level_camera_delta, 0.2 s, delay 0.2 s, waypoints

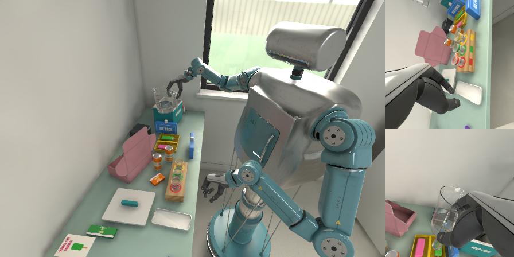R -95 447 979, -21 93 -30, -86 -2 52, 42, tips 15 20 124, 20 77 125, 4 77 125. L 93 640 436, -28 91 -29, 73 1 -68, 6, tips 15 -32 124, 16 -62 125, 6 -44 74. Base. Camera 837, 2 57 82, 100 -4 0

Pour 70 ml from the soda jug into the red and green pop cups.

R500495471498481497486t501527492i500482496m500489497 L500500500500499500501t500500500i500500500m500501500 B500499500
